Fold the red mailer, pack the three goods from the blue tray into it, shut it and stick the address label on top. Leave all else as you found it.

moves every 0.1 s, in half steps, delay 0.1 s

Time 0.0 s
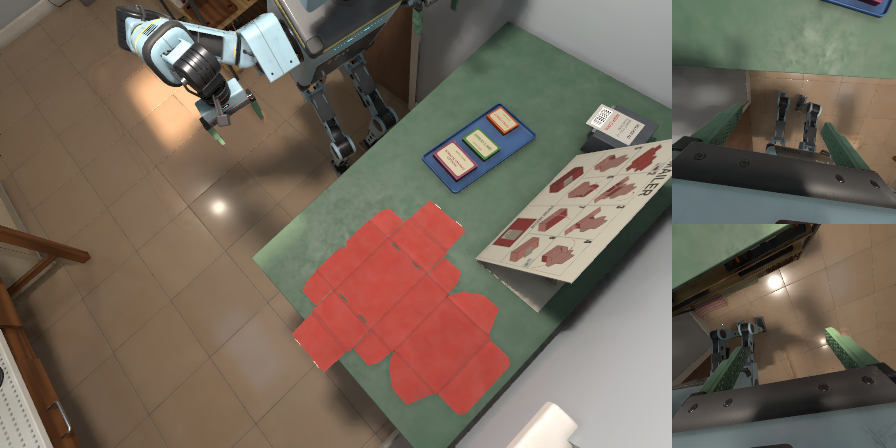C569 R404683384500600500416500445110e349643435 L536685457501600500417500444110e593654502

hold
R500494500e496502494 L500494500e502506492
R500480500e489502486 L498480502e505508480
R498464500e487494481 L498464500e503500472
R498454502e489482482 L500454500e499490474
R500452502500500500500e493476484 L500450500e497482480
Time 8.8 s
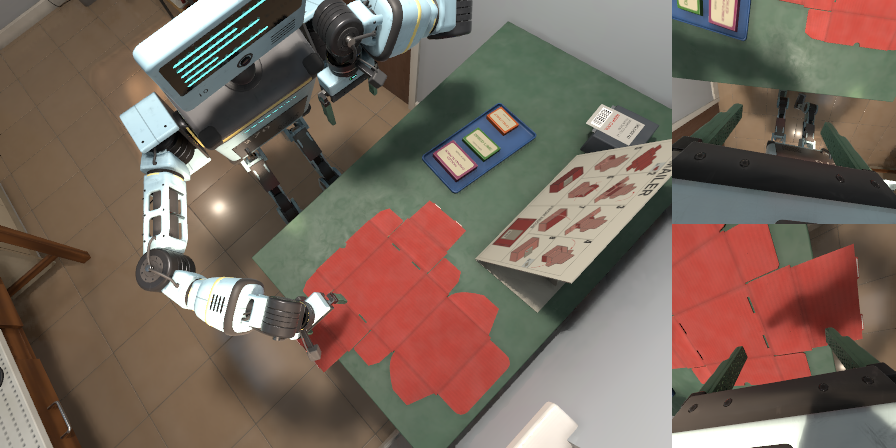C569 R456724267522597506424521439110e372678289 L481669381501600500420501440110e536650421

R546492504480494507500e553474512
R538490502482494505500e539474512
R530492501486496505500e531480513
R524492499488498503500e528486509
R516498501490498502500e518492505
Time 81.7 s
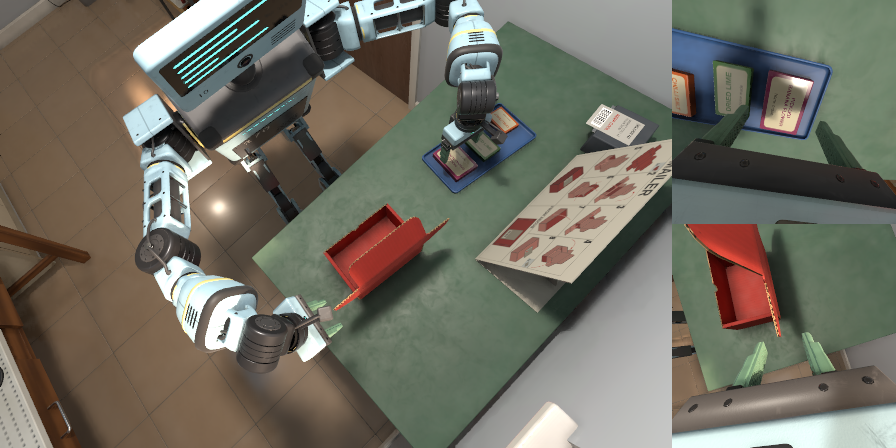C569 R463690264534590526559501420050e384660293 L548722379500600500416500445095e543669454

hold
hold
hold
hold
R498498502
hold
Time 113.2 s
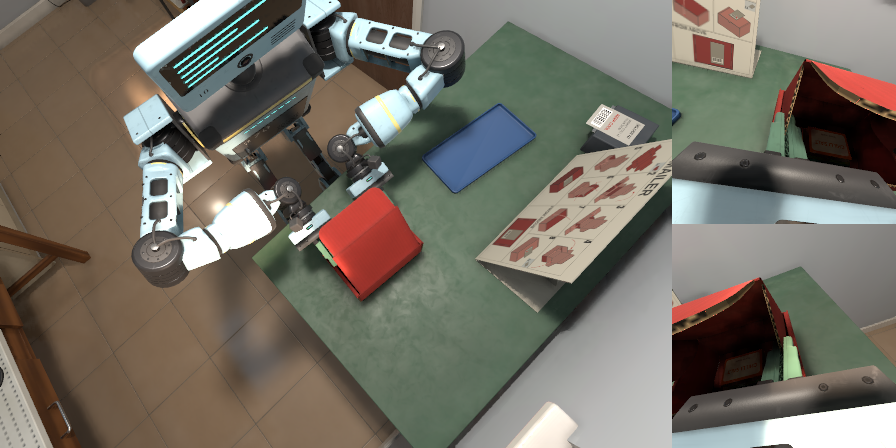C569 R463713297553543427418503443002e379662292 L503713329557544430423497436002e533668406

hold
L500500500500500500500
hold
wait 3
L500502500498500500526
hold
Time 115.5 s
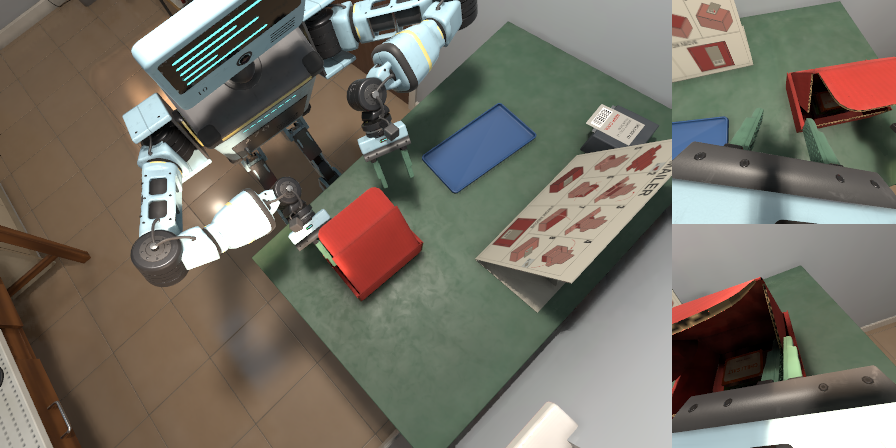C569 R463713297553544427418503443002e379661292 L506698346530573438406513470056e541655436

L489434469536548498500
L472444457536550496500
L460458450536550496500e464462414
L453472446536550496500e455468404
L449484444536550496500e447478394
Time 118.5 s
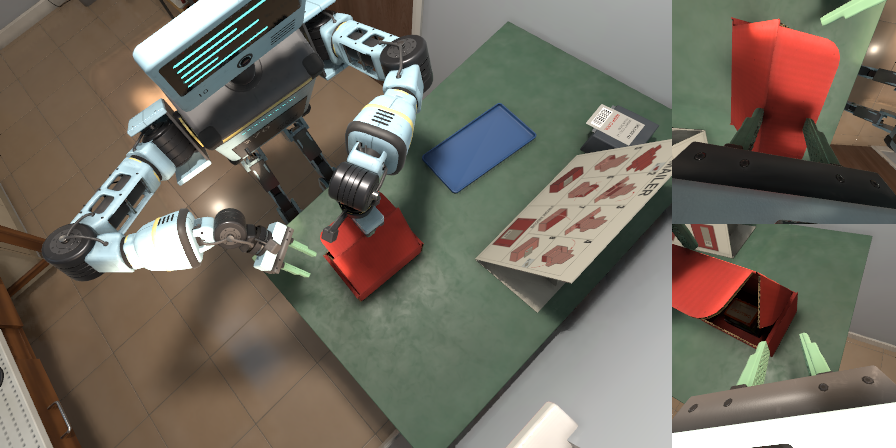C569 R448707295566572478477491403051e338652294 L483692318496600505439494579056e511648386

R517508471501458514532e520502495
R523512477501456516500e531532483
R531518485501452518500e547550476
R536520490501448518500e563560475
R540526500501438520500e585558480 Le500500500
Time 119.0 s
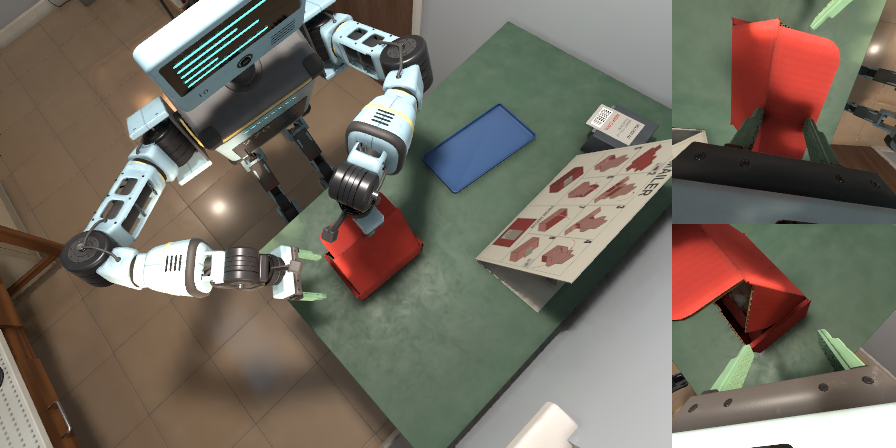C569 R454709289559581503516492402090e346656292 L483692318497600505439494579056e511648386

R547532512501426524500
R537526516503442518500
R516508507
R500500500498496500500
hold
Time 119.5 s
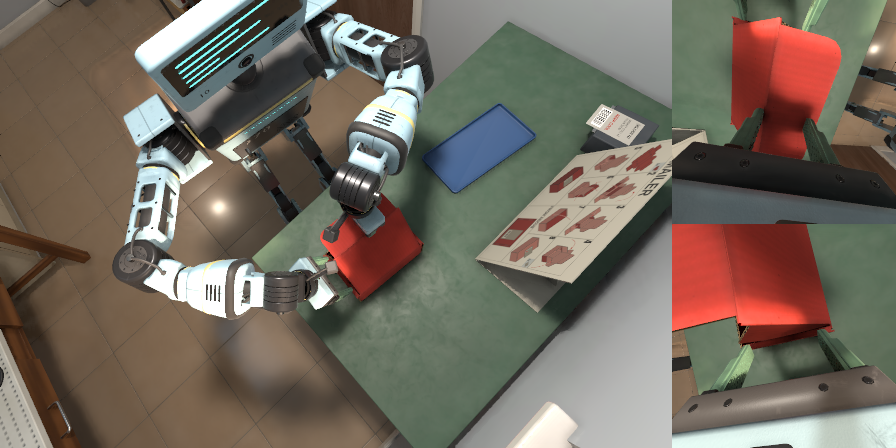C569 R463715291537588529561500421090e367666289 L483692318496600505439494579056e511648386

L500500500
hold
R500510498500498500500
R500520496500494500500
R502524496500494500500
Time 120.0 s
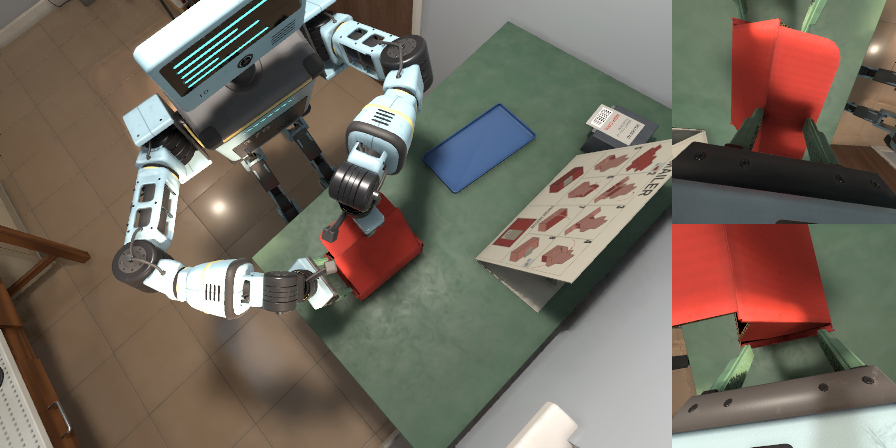C569 R462716290537588529562500422090e367666289 L483691318496600505439494579056e511648386

R502522498
R500520500 L496514502496498498500
R500518500 L490532506492494494500
R500512500 L490538506483494487500
L498534500475498479497
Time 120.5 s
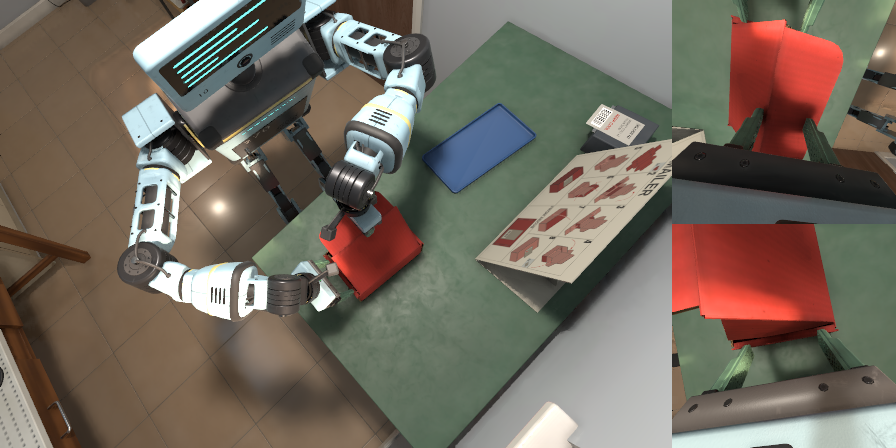C569 R463720290537588529564499423090e367669289 L482696319500600500437500577057e513649387

R498512500 L504530496469498475500
L504526494467500474496e513482521
L506522494471500475500
L506522492475500479496
L508522492479500483500
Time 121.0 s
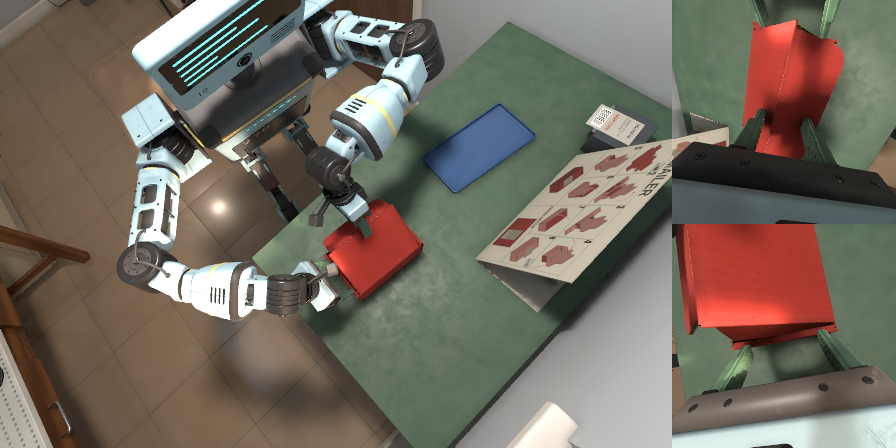C569 R463720290538588529564499423090e367669289 L482702318522594473440535572048e517646392

L510522490479500483494
L510520490479500481500
L510522492479500481500
L506524496477498481500
L500526502477498481500e487498489
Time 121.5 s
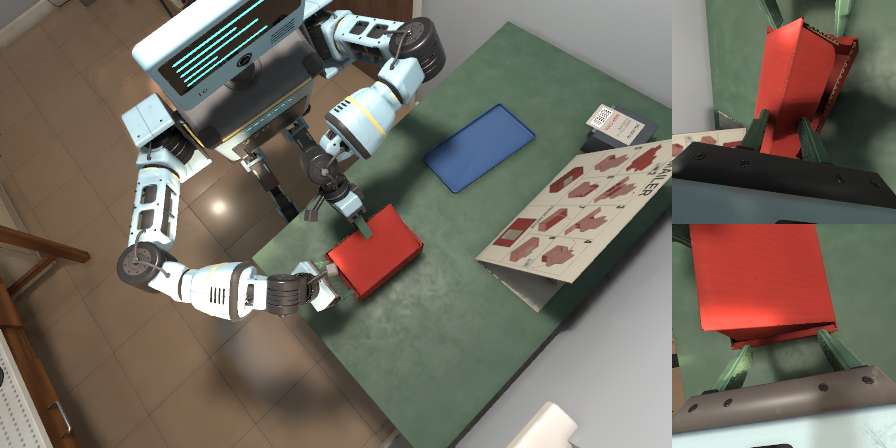C569 R463720290538588529563499423090e367669289 L483707317537581455448559562042e517646393

L496530506481500483500
L494530506485500487503
L496524504492500492500
L500512500496500496497
hold
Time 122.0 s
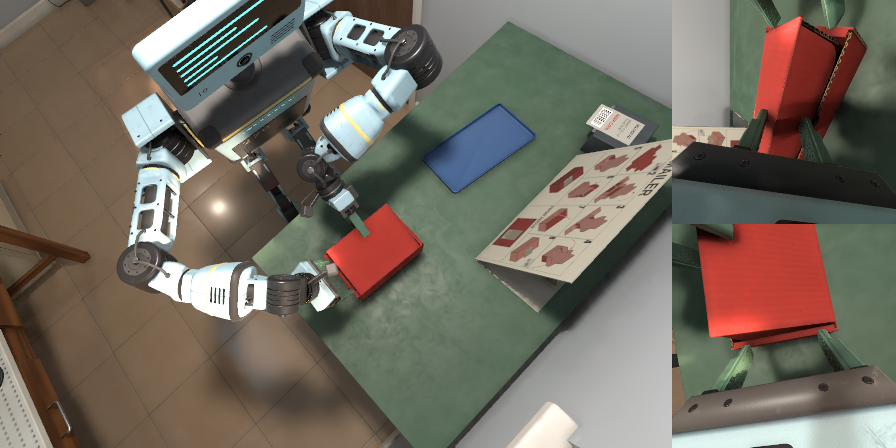C569 R463720290538588529563499423090e367669289 L482713319546569444456573553045e515647390

L502502498
hold
hold
L500506502512498509505
L494510506525498519521
L491512512529500525500
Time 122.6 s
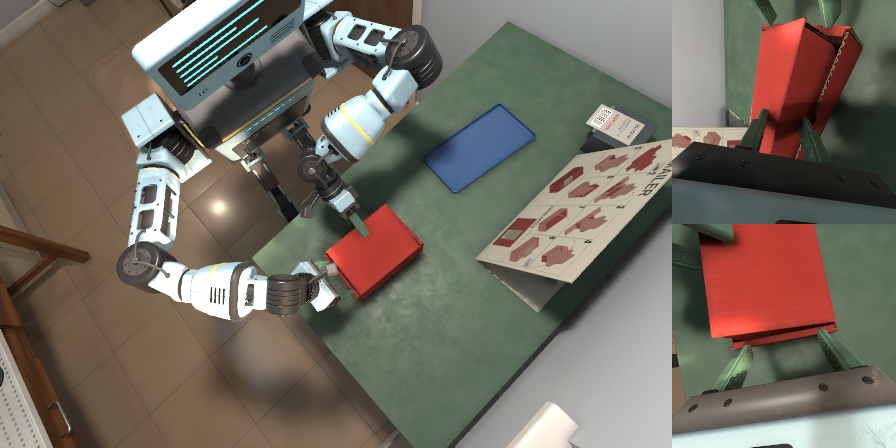C569 R463720290538588529564499423090e367669289 L481713319545572446454570555043e515647390

L487510515529500525513
L487510515527500523500e506506504
L487512515525500521500
L489516515519500515500
L491524512515500511500
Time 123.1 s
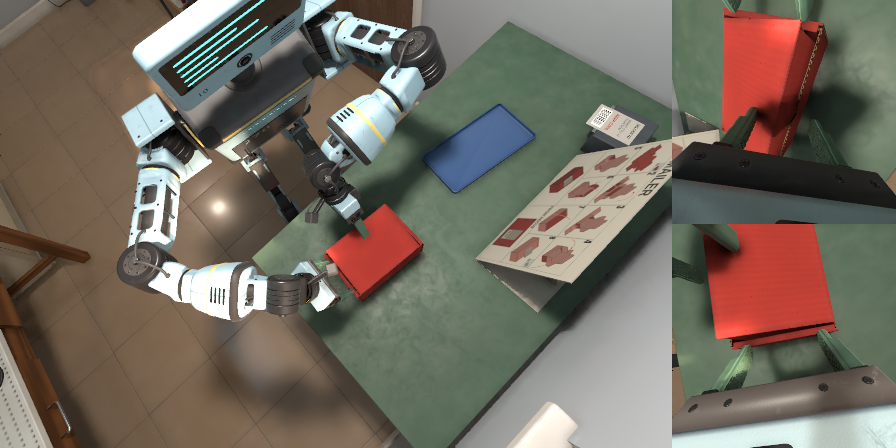C569 R463720290538588529564499423090e367669289 L478716323526591469441541570070e518650391

L492528508508500508500
L496530504
L498528500
L500524500
L500514500
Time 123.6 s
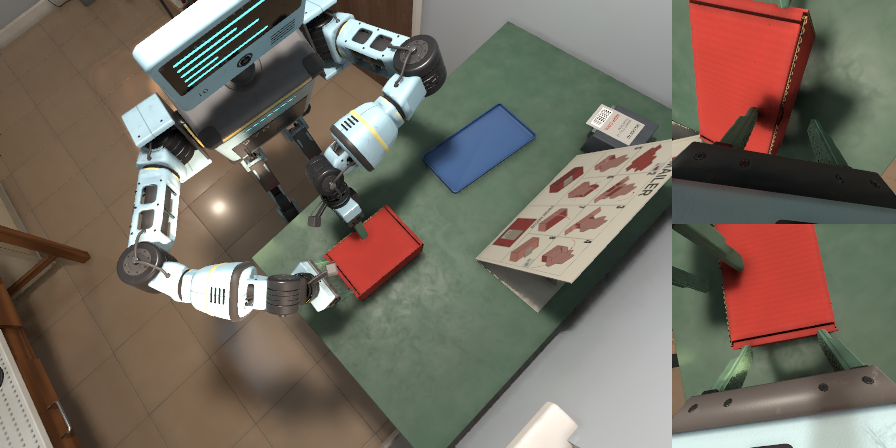C569 R463720290538588529564499423090e367669289 L477723325522594473440535572070e518654390

hold
hold
R500494500 L502486500
R500474500 L502464500
R500442500e504468504 L502432498e495460512
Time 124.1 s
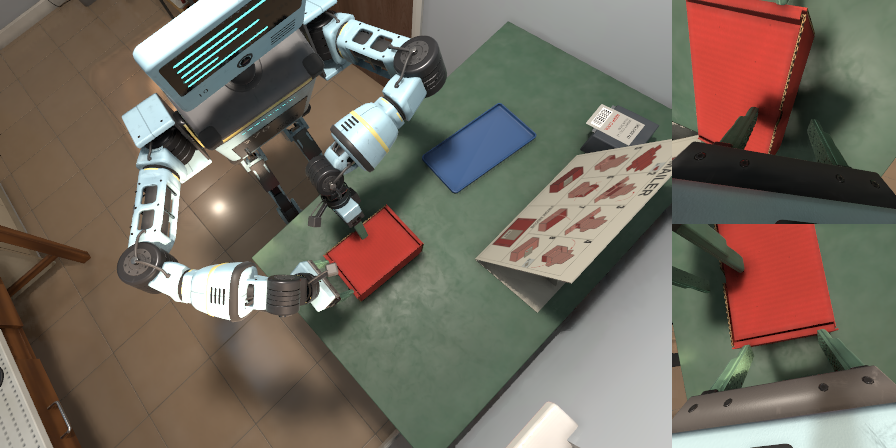C569 R463719290537588530564499423090e367669289 L477722325522594473440534572070e519654390

R496426496500500502460e500460506 L506414504500500500466e497452520
R479440481498502502460e488468505 L539418524496498496500e522458547
R460462464496502504460 L578436544492498492500e548468578
R452472456496502506460 L603462559490498490500e561484599
R454476458496502506460 L613478565489498488500e561500607
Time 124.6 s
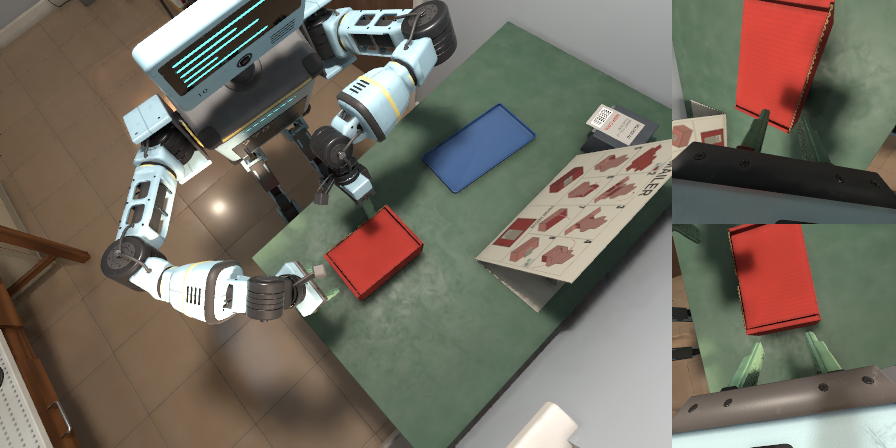C569 R458705286536589528563499422059e365661290 L485704330525592470440539570040e523644401

R471484473498500504500 L615488567489496488500e557512613
L615492567489496488500e550518618
L615496567489496488500e542528620
L615498565489496488500e534538621
L615502565489496488500e524544621
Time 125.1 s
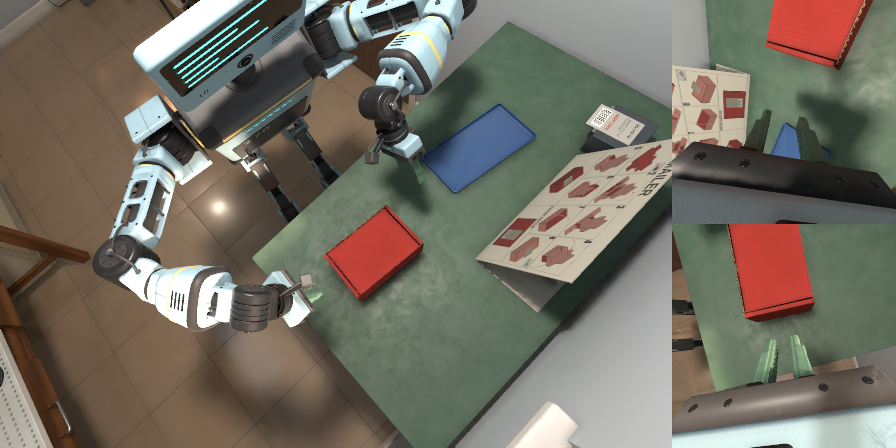C569 R452702280533591527563500422019e361660290 L519700350536585461444553563036e538648433

L615502565490498490500e512548622
L617504565490498490500e502552618
L617506565489496488500e493554608
L615508565489496488500e485552597
L617508563489496488500e478548593
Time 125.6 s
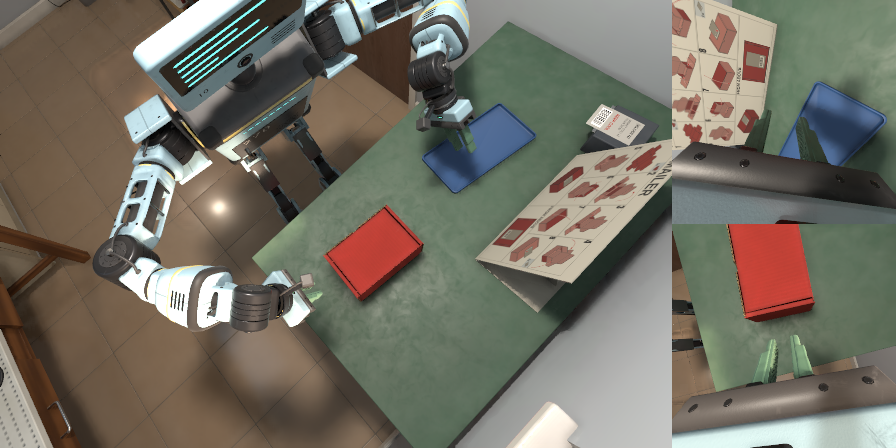C569 R452702280533591527562500422019e361660290 L548701367544577454447563557036e541661466

L615510563489496488500
L615512563489498488500
L617512563489498488500
L617514561487496489500
L617516557487496489500
